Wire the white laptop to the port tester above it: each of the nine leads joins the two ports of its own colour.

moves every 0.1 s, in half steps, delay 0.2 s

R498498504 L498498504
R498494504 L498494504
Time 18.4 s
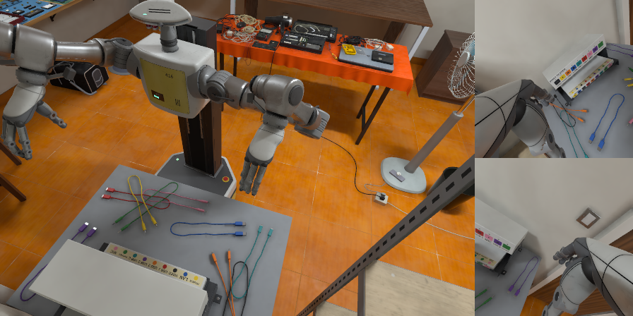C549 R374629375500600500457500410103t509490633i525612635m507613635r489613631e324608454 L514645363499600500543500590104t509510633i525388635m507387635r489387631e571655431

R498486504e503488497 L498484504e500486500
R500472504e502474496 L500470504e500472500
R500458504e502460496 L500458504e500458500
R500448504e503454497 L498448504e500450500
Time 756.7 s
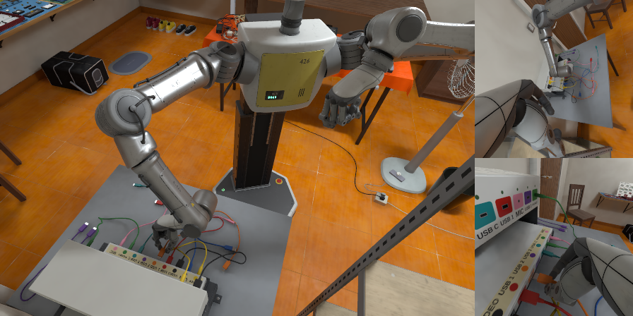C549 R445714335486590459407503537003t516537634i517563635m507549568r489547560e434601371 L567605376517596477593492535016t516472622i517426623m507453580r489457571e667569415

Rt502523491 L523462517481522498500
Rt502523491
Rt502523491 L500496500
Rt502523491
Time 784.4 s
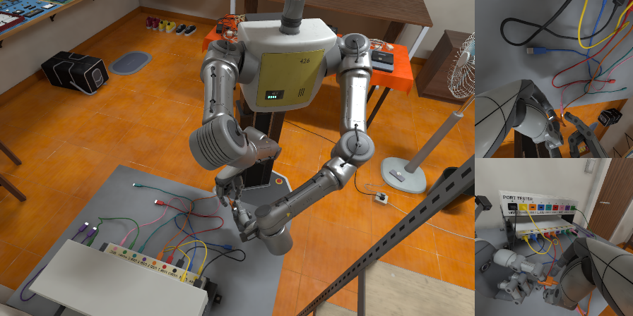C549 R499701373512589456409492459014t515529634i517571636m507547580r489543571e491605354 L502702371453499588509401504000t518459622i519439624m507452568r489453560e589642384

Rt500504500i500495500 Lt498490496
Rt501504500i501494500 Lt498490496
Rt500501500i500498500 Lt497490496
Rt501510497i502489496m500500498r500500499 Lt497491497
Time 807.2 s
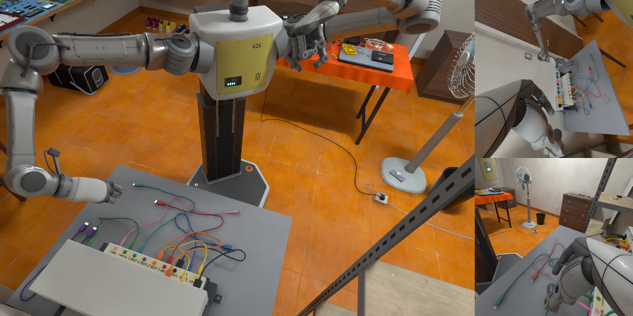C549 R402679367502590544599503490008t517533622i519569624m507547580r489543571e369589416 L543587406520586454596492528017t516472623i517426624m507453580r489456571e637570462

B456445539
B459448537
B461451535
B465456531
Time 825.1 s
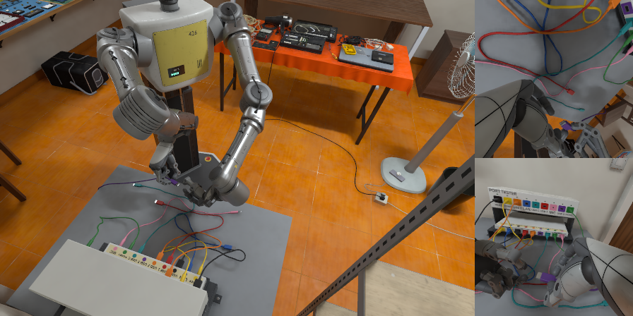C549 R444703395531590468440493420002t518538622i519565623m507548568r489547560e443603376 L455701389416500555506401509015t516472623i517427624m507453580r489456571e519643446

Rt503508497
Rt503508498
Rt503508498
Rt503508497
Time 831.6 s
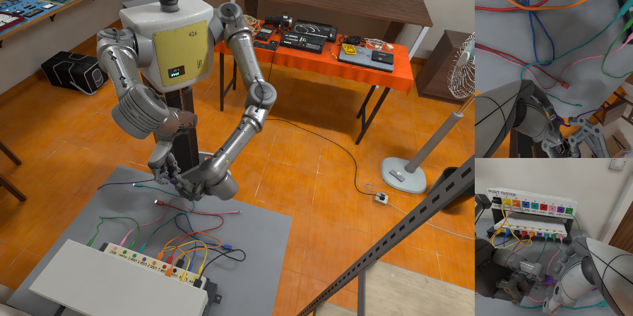C549 R443702396531590468440493420014t516529622i518572623m507547579r489544571e443602376 L447702394416500555505401509000t518458622i520438623m507452568r489454561e523644447

Rt498493506i498510508
Rt495479512i498524512
Rt494468510i499529509m500500501
Rt495471503i501523502
Ri501515498
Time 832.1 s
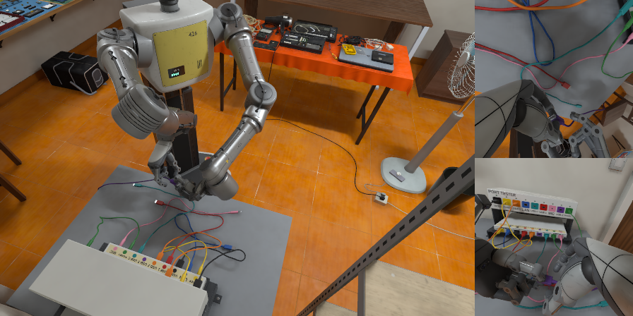C549 R443702396531590468440493420029t514521630i515585633m507547580r489544571e443602376 L447702394416500555505401508000t518458622i520438623m507452568r489454561e523644447

Rt499492498
hold
hold
R501498503498500499500t501506501i500496501
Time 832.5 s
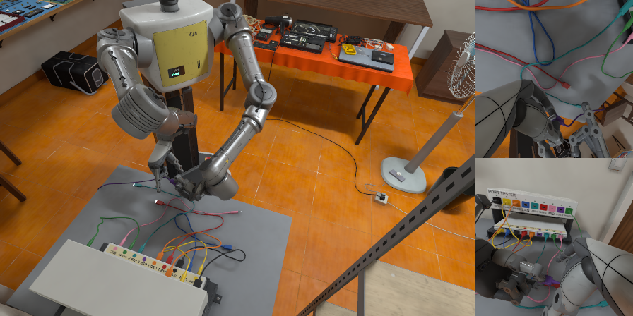C549 R443702396531590468440493420073t509490633i516613634m507547580r489544571e443602376 L447702394416500555505401508000t518458622i520438623m507452568r489454561e523644447

R501496503498502499500t501510501i500493502
Rt502511500i500491501
Rt502510500i500490500
Rt502509500i500490500
Rt502510500i500491500
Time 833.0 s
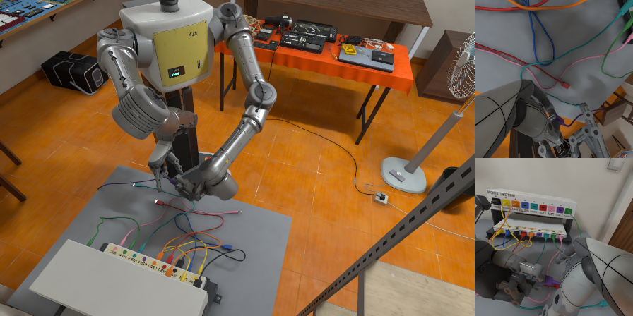C549 R443701396531589468439493421059t510500634i516605636m507547580r489544571e443602376 L447702394416500555505401508000t518458622i520438623m507452568r489454561e523644447

Rt502510500i500490500
Rt502510500i500490500
Rt502510500i500490500
Rt501509500i500490500
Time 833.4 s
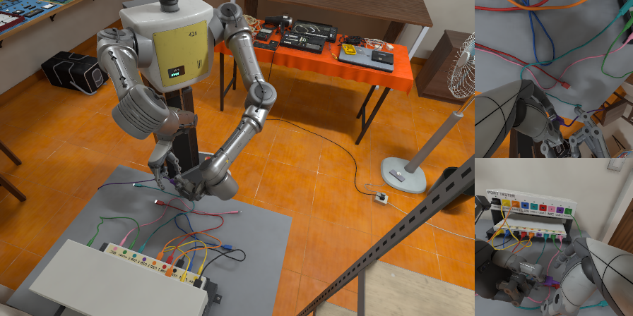C549 R443701396531589468439493421040t512512634i516592636m507547580r489544571e443602376 L447702394416500555505401508000t518458622i520438623m507452568r489454561e523644447

Rt501507500i500490499
Rt501507500
Rt501506500i500495500
Rt501502500i500496500
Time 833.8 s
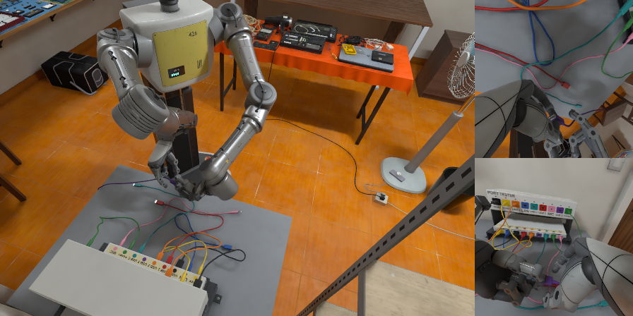C549 R443701396531589468439493421023t514524634i516579636m507547580r489544571e443602376 L447702394416500555505401508000t518458622i520438623m507452568r489454561e523644447

Rt500502500i500496500
Rt500505499i500495499m500500499
Rt500501500i500499500m500501500
R500500504494498504500t501502500i500497500e518506508
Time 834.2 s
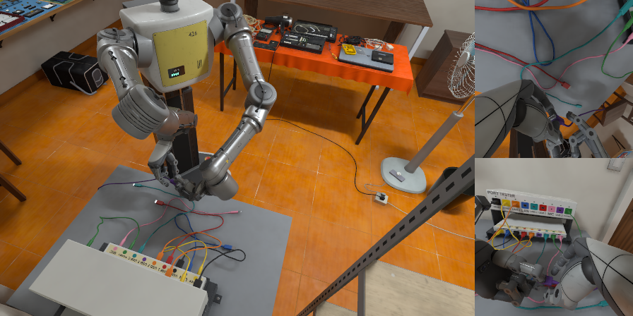C549 R443701396531589468439493421015t515528634i517573635m507547580r489544571e443602376 L447702394416500555505401508000t518458622i520438623m507452568r489454561e523644447

R500500504490496508500t500502501
R500500504487494509500t500503499i500497499
R500500504487496509500t501515496i502486496m500500497r500500498
Rt500501500i500499500m500499500r500500501
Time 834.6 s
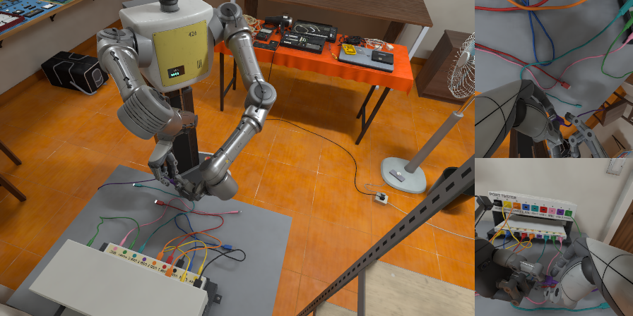C549 R443701396529589465441488420010t515532634i517570635m507547580r489544571e446604377 L446702394416500555505401508000t518458622i520438623m507452568r489454561e523644447

Rt500507498i500495499m500499499r500500499
Rt501518494i502484494m500500497r500500497
Rt502523491i504479491m500500496
R501498503t501519493i503483493m500500497r500500497
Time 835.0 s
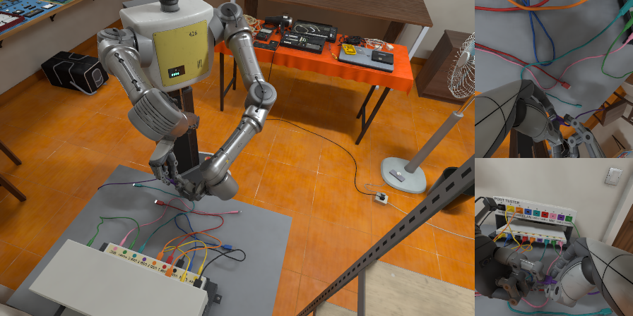C549 R443702396527588460443481420004t516536633i517566634m507547579r489544571e450607379 L447702394416500555505401508000t518458622i520438623m507452568r489454561e523644447

Rt501517495i502485495m500500497r500500497
Rt501515496i501487496m500500497r500500497
Rt500512496i501490497m500500497r500501497
Rt501520493i503482493m500500497r500501497
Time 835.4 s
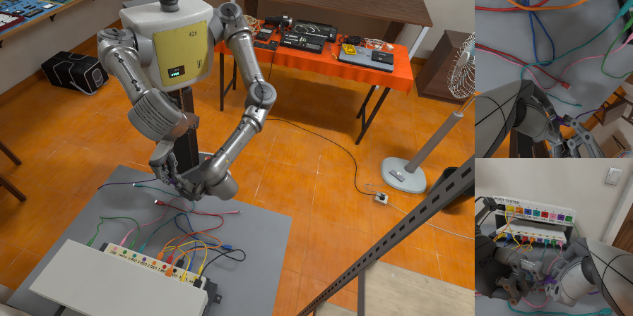C549 R443702396527588460443481420002t517538633i517564634m507547575r489544566e450607379 L447702394416500555505401508000t518458622i520438623m507452568r489454561e523644447

Rt502523491i504478491m500500497
Rt502525490i504476490m500500497r500501498 Lt503490496m500499500r499499499
Rt502525490m500501497
Rt502524490r500501499
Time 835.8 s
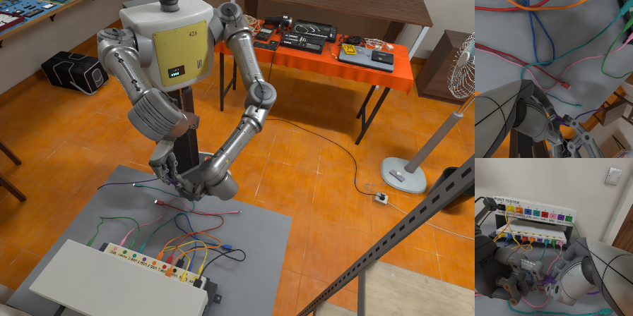C549 R443702396527588460443481420001t517538633i517564634m507547571r489545562e450607379 L447702394416500555505401508000t518458622i520438623m507452568r489454561e523644447

Rt502522491i492476489m500501499r500501499 Lt503490496
Rt503522491i491475488 Lt503490496
Lt503490496
Rt505524490i500475489 Lt503490497i500510496
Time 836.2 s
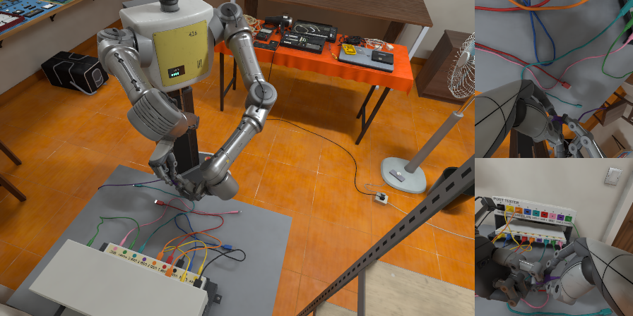C549 R443702395526588460443481420000t517541633i529564635m507548568r489546561e449607379 L447702395416500555505401509000t518458622i520438623m507451568r488453560e524644447

Rt505527489i504479491 Lt503490497
Lt504490496
Ri502477490 Lt504490496
Lt504490496
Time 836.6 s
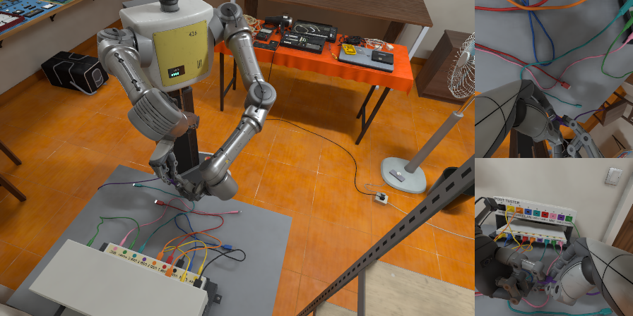C549 R443702396527588461443481420002t516538634i519564635m507548568r489546560e450607379 L446702394416500555505401509000t518457622i519437624m507451568r488453560e523644447

Lt503490496
Lt503490496
Lt503490496
hold
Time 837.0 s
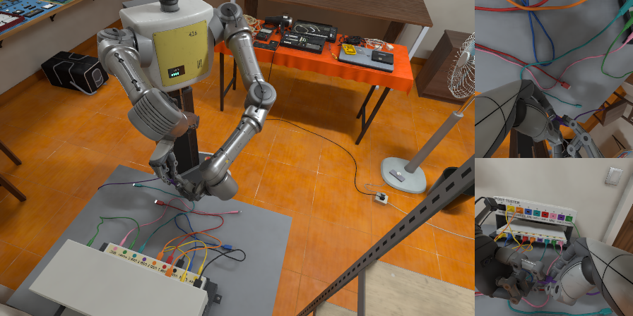C549 R443702396527588461443481420002t517538634i519564635m507548568r489546560e450607379 L446702394416500555506401509000t518457622i519437624m507451568r488453560e523644447

hold
hold
hold
hold
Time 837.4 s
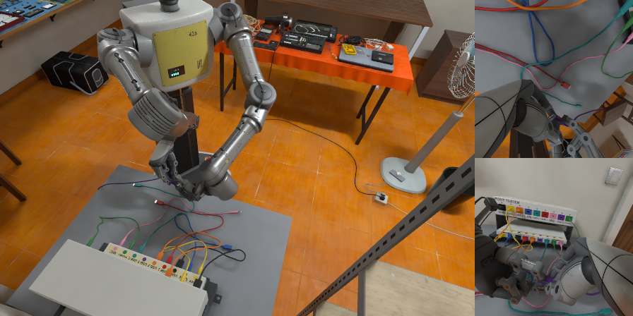C549 R443702396527588461443481420002t517538634i519564635m507548568r489546560e450607379 L446702394416500555506401509000t518457622i519437624m507451568r488453560e523644447

hold
hold
hold
hold
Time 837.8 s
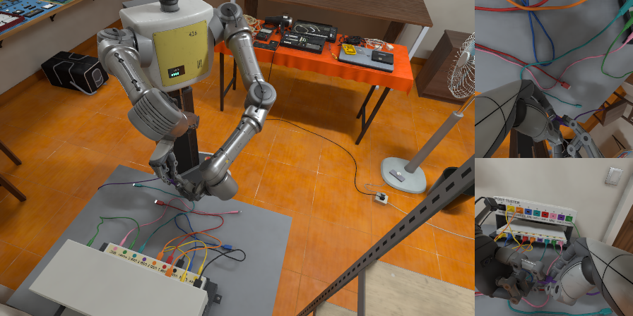C549 R443702396527588461443481420002t517538634i519564635m507548568r489546560e450607379 L446702394416500555506401509000t518457622i519437624m507451568r488453560e523644447

hold
hold
hold
Rt507526489
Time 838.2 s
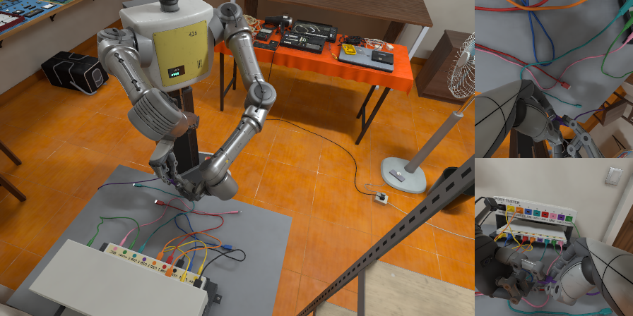C549 R443702396527588461443481420002t517538634i519564635m507548568r489546560e450607379 L446702394416500555506401509000t518457622i519437624m507451568r488453560e523644447

Rt507526489
Rt507526489
Rt507526489
Rt507526489
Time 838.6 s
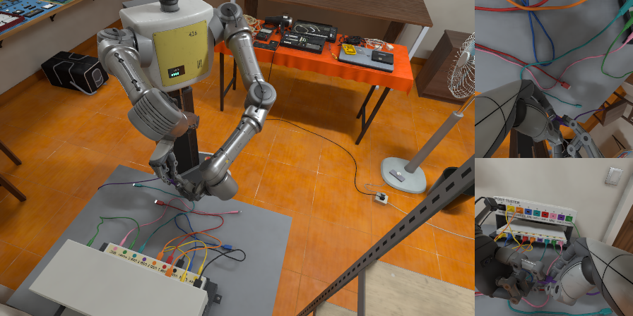C549 R443702396527588461443481420002t517538634i519564635m507548568r489546560e450607379 L446702394416500555506401509000t518457622i519437624m507451568r488453560e523644447

Rt507526489
Rt507526489
Rt507526489
Rt507526489 Lt502491496i502511494
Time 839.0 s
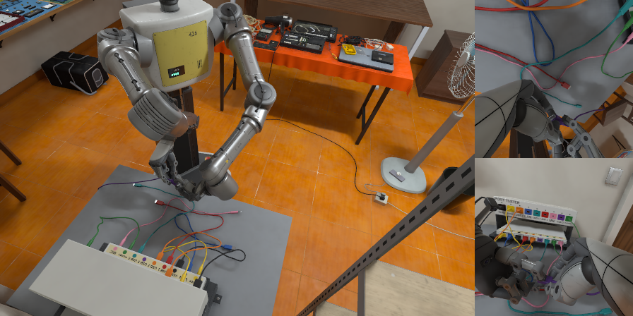C549 R443702396527588461443481420002t517538634i519564635m507548568r489546560e450607379 L446702394416500555506401509000t518457622i519437624m507451568r488453560e523644447

Rt507526489
Rt508526489
Rt508526489
Rt508526489 Lt502492497i502509496
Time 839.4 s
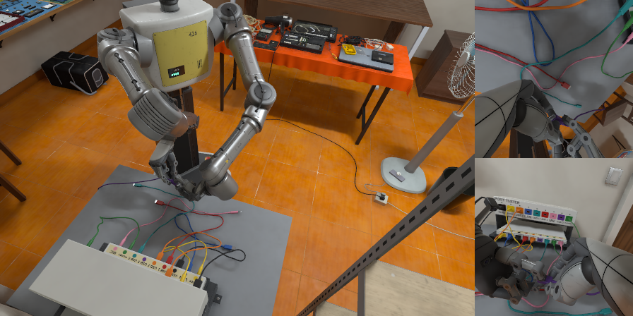C549 R443702396527588461443481420002t517538634i519564635m507548568r489546560e450607379 L446702394416500555506401509000t518457622i519438623m507451568r488453560e523644447

Rt508526489 Lt501497499i501503499
Rt508526489 Lt500501500i500499500
Rt508526489
Rt508526489 Lt500501500
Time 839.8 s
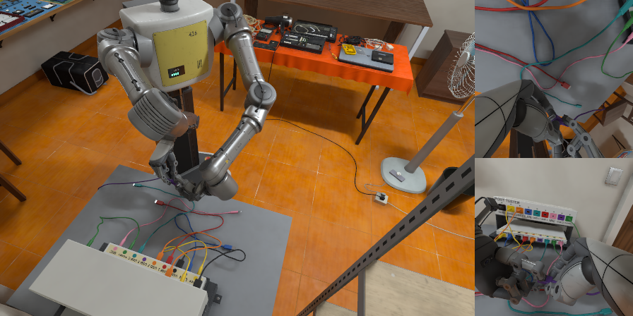C549 R443702396527588461443481420002t517538634i519564635m507548568r489546560e450607379 L446702394416500555506401509000t518458622i519437623m507451568r488453560e523644447

Rt508526489 Lt500501500i500500499
Rt508526489 Lt500503500i500498500
Rt508526489 Lt499508500i499494500m500501503r500501503
Rt508525489 Lt498511500i498489500m500501506r500501505
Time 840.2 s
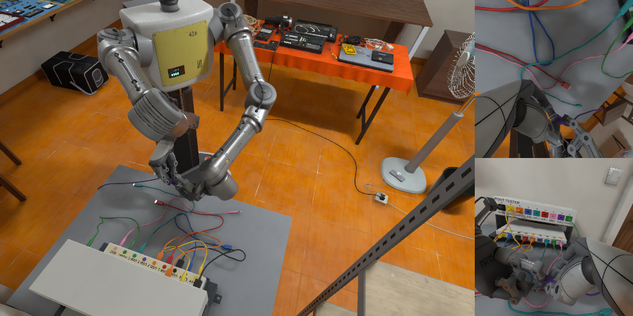C549 R443702396527588461443481420002t517538633i519564635m507548568r489546560e450607379 L447702394416500555505401508000t518459622i519436623m507451568r488453560e523644447

Rt508525489 Lt498510500m500500506r501501506
Rt508525489 Li499496500m500500507r501501506
Rt508525490i503476489 Li500501500m500500506r500501505
Rt508525490 Lm500501505r500502504
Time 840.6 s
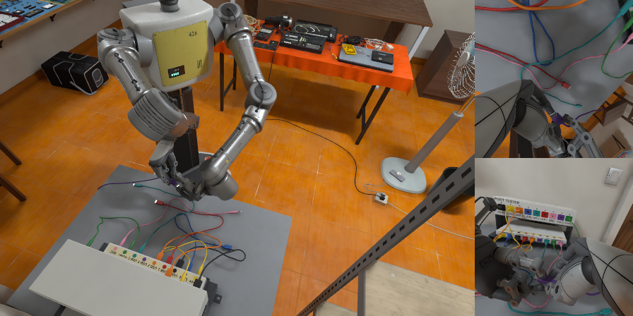C549 R443702396527588460443481420001t517539633i518564635m507548568r489546560e449607379 L447702394416500555505401508015t516470622i517425623m507452573r489454565e523644447

Rt508525490 Lr500501503
Rt508525490 L501498503
Rt508525489 L507498499
Rt509525489 L513498495
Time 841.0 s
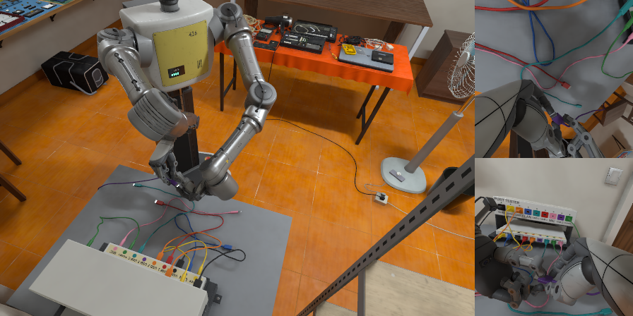C549 R443702396527588460443481420001t517538633i519564635m507548568r489546560e449607379 L447702394416500555505401508017t516472622i517426623m507453580r489457570e523644447

Rt509525489 L525498489
Rt509525490 L534498483
Rt509525490 L538496480
Rt509525490 L536494479
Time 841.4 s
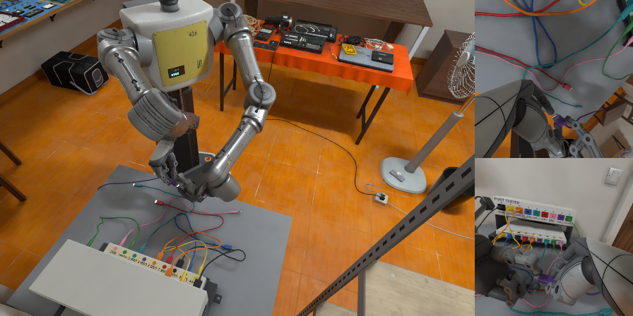C549 R443702396527588460443481420001t517539633i519565635m507548568r489546560e449607379 L449702393416500555505401509017t516472622i517426623m507453580r489456571e522644447

Rt509525490 L535484485492506498500
Rt509525490 L540468490483512494500
Rt509525490 L556440493467520489500
Rt509525489 L575416495458528487500e574424506
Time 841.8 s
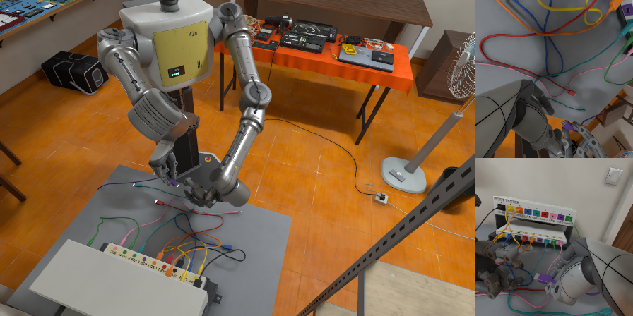C549 R443702396527588460443481420001t517539633i519564635m507548568r489546560e450607379 L457701388417501556505401510017t516472622i517426623m507453580r489456571e518642445

Rt509525489 L582394504450534484500e591404513
Rt509525490 L577382515448536483500e596398526
Rt509525490 L565374530447536482500e598396541
Rt509525490 L554370540447536482500e591398551
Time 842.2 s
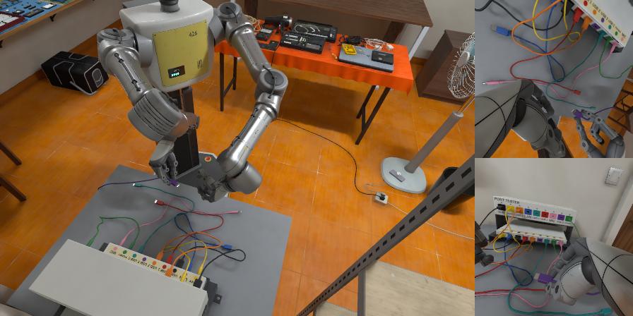C549 R443702396527588461443481420001t517539633i519565635m507548568r489546560e450607379 L471687387430526566501407537017t516472622i517426623m507453580r489456571e534628446

Rt510525490 L543368550447538482500e584398562
R501496503t510525490 L534370560448538483500e573406566
R508480497503504499500t510525490 L528372563448544483500e560410567
R519458493506508496500t510525490 L527370565447550480500
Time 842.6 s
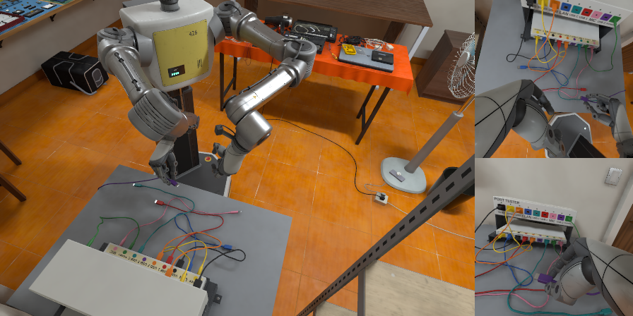C549 R443702396527588460443481420001t517539633i519564635m507548568r489546560e450607379 L484662394453560564503428570017t516472622i517426623m507453580r489456571e554605457

R528438487508514493500t510525489 L525372566447558476500
R534422483510518492500t510525489 L524372568449564472500
R540414481510520492500t510525490 L523372570448568470500
R540414479510518492500t510524490 L525376571450568470500
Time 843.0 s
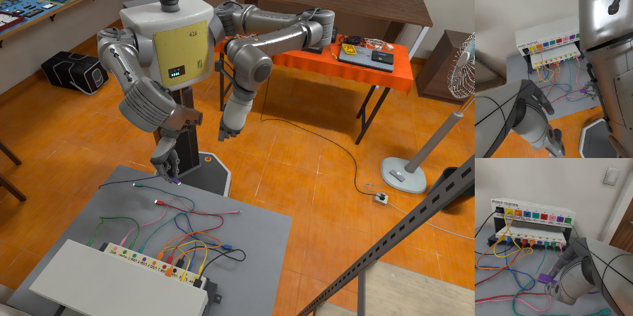C549 R446695394527589462438486423001t517539633i519564635m507548568r489546560e445596378 L492637406484587546522458588017t516472622i517426623m507453580r489456571e565586472

R540416479509518489500t510524490 L527378572450568470500
R542418480509518489500t510525490e434418509 L528378572449568472500e534462595
R547430480509520491500t510525490e453438511 L528384568451566473500e532472598
R554446478506518492500t510524490e475462511 L528396563455560473500
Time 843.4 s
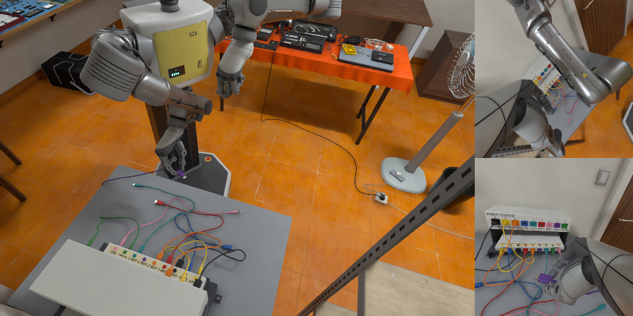C549 R455677390527590465427495431001t517539633i519565635m507548568r489546560e431574378 L498612418518598508557483580017t516472622i517426623m507453580r489456571e572574489

R557466476502516495500t510525490 L524422548465546480500
R557482476502514496500t510525490 L516448532479530488500
R555494477501514498500t511525490 L508474512492516494500
R555498477501514498500t511525490 L501490503
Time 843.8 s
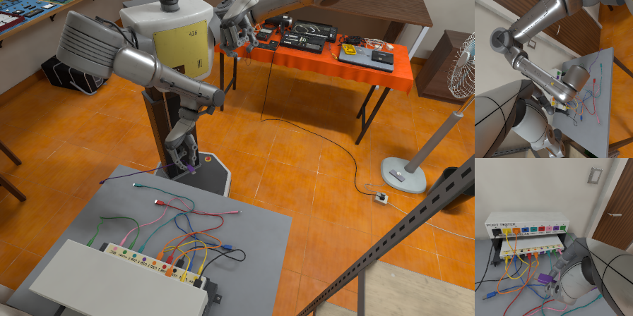C549 R465665385528590466419502441001t517539633i519565635m507548568r489546560e426565380 L504590430531589465584492554017t516472622i517426623m507453580r489456571e578570508

R555502477498512499500t511524490
R557504477498512499500t511525490
R562510480498510499500t511525490
R565514477499510497500t511525490
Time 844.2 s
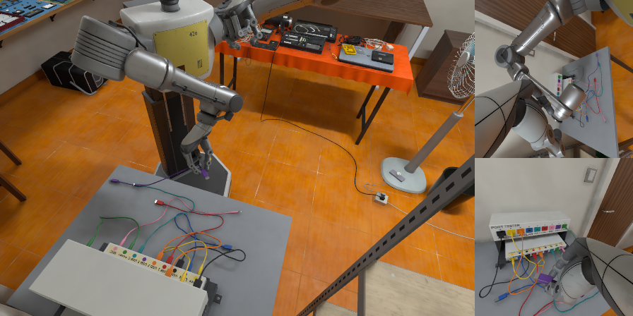C549 R477665380524590464413503450001t517539633i519565635m507548568r489546560e432567381 L506587431530586460587492549017t516472622i517426623m507453580r489456571e578570511

R571520475499510497500t511525490
R572524473501510498500t511525490
R561524477500508500500t511525490
R545518483498506499500t511525490
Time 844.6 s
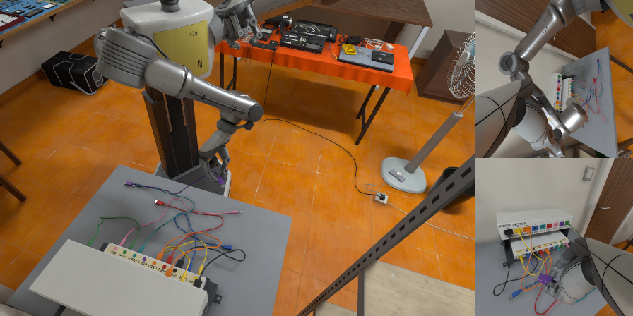C549 R491668375521590461410503457001t517539634i519565635m507548568r489546560e442573383 L506587431531586460587492549017t516472622i517426623m507453580r489456571e578570511

R524508491t511525490
Rt511525490
Rt511525490
Rt512525490
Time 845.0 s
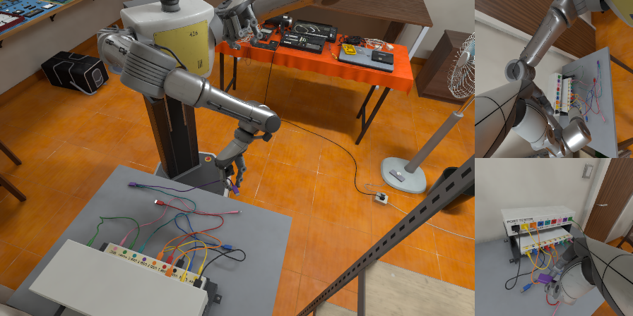C549 R502672371519590460408502462001t517539634i519565635m507548568r489546560e449580385 L506587431530586460587492549017t516472622i517426623m507453580r489456571e578570511

Rt512525490
Rt512525490
Rt512525490 L496500500
R496500500t512525490 L495500498
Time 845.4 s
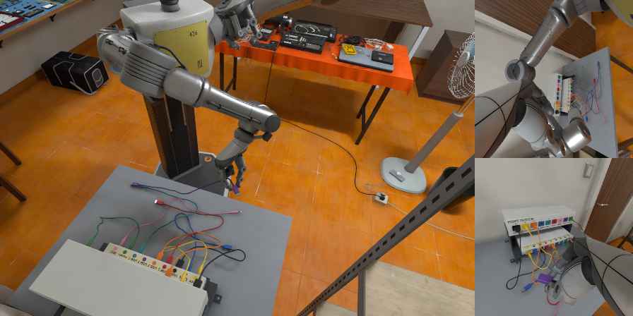C549 R501672371520590460408503461001t517539634i519565635m507548568r489546560e449580385 L506587431530586460587492549017t516472622i517426623m507453580r489456571e578570511

Rt512525490
Rt512525490
Rt512525489
Rt512525489
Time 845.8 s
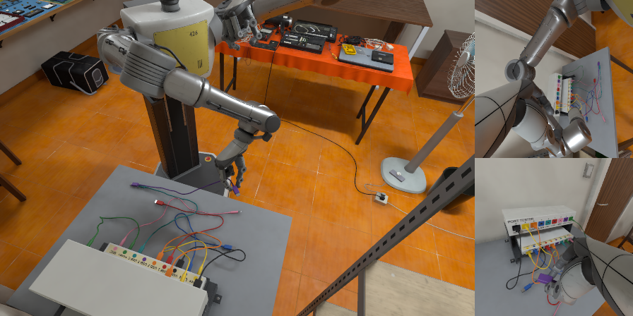C549 R501672371520590460408503461001t517539634i519565635m507548568r489546560e449580384 L506587430530586460587492549017t516472622i517426623m507453580r489456571e578570510

R493498497500504500500t512525490
R478498481500514500500t512524490e492502494
R462500463500524500500t512524490
R445502446501536498500t512524490
R436504438501544498500t512524490
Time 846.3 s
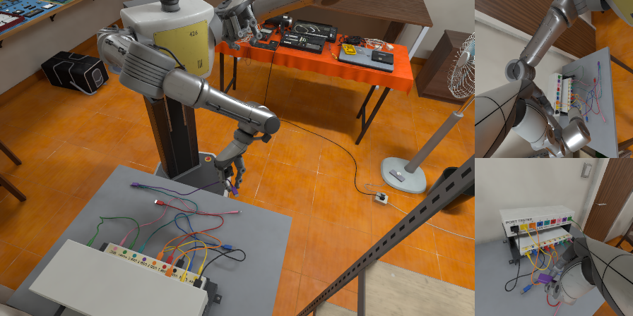C549 R500672369518590460406503465001t517539633i519565635m507548568r489546560e448580384 L506587430530586460587492549017t516472622i517426623m507453580r489456571e578570510

R430504433500546500500t512524490
R425506437500544500500t513524490
R416510444500542500500t513524490
R405514452500540500500t513524490 L497498503
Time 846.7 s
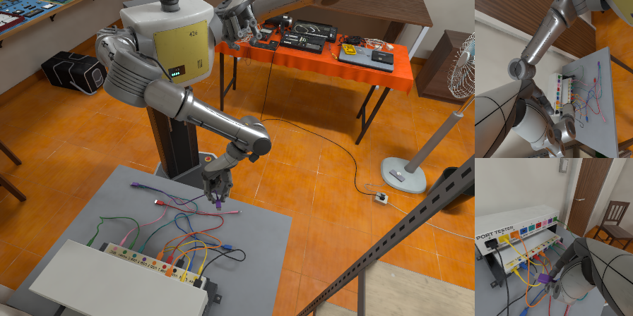C549 R487673356506590456400504493001t517539633i519565635m507548568r489546560e441583379 L506587430530586460587492549017t516472622i517426623m507453580r489456571e578570510

R396522463500534500500t513524490
R390530472500530500500t513524490
R389536478500526500500t513524490e437516480
R394548482499522502500t513524490
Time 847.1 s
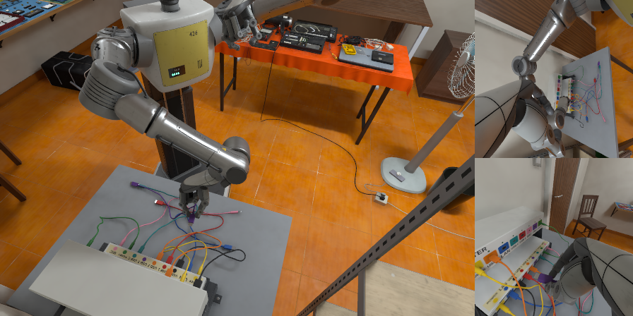C549 R468677346494590457402504521001t517539633i519565635m507548568r489546560e428586373 L506587430530586460587492549017t516472622i517426623m507453580r489456571e578570510

R407566486499516502500t513524490
R422582488502510501500t513524490
R441590490t513524490
R458588492t513524490
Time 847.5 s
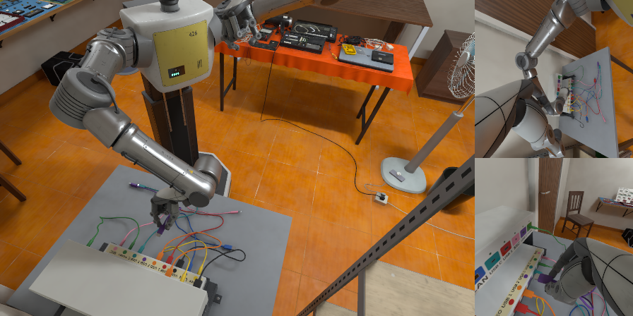C549 R446687342487590458407503536001t517539633i519565635m507548568r489546560e415590369 L505587430530586460587492549017t516472622i517426623m507453580r489456571e578570510

R478578496t513524490
R491562496t513524490
R497548497t513524490
R499536497t513524490
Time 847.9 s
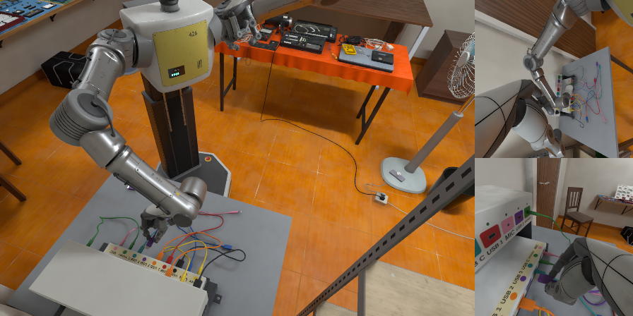C549 R437705339486590459408503538001t517539633i519565635m507548568r489546560e412602367 L505587430530586460587492549017t516472622i517426623m507453580r489456571e578570510

R498518499t513524490
Rt513524490
Rt513524490
Rt513524490
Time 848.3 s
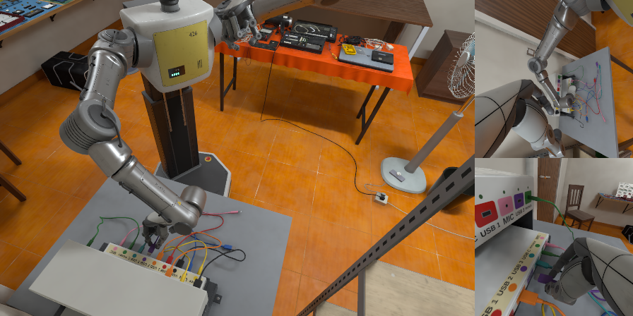C549 R437714338486590459407503538001t517539633i519565635m507548568r489546560e414608367 L505587430530586460587492549017t516472622i517426623m507453580r489456571e578570510

Rt513524490
Rt513524490
Rt513524490
R501496503t513524490
Rt513524490
Rt513524490
Rt513524490
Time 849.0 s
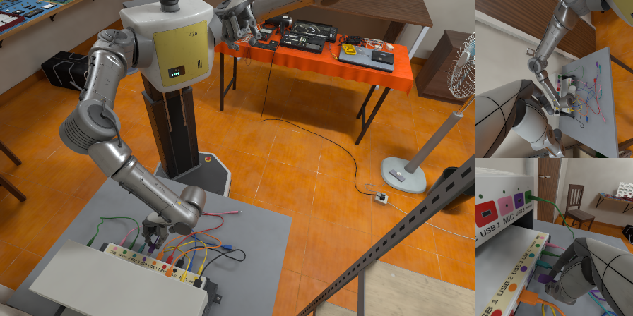C549 R437714338486590459407503538001t517539633i519565635m507548568r489546560e414608367 L505587430530586460587492549017t516472622i517426623m507453580r489456571e578570510

Rt513524490
R499498502497500503500t513524490
R501500498491498505500t513524490
R502500496488496508500t513524490
R502500496487496509500t513524490
R499498497t513524490
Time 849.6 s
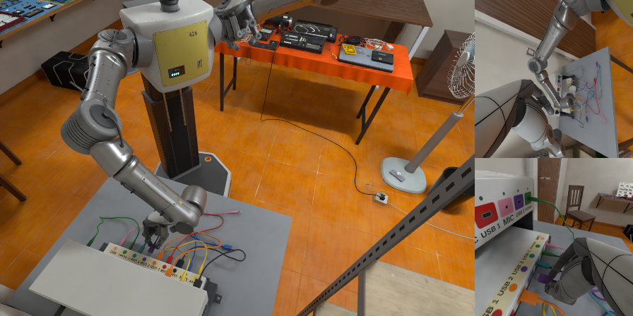C549 R437713338485589457407503537001t517539633i519565635m507548568r489546560e415608367 L505587430530586460587492549017t516472622i517426623m507453580r489456571e578570510

R500498500497498503500t513524490
Rt513524490
Rt513524490
Rt513525489i503474488
